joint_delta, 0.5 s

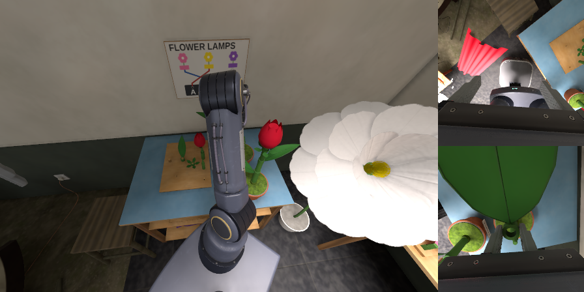R joints 7 22 -65 88 14 64 -103, 282 -587 271, 1 1 -100, 52 -85 0, 30. L joints -34 22 -3 59 -17 109 27, 432 108 537, 0 0 -100, 0 -100 0, 110. Torso joints 532. Base. Head -55 48. Camera 17 -66 804, 38 -55 -75, -82 -57 0

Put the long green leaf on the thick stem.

R633503557488515482307492 L500500500499500500499500 B500500500
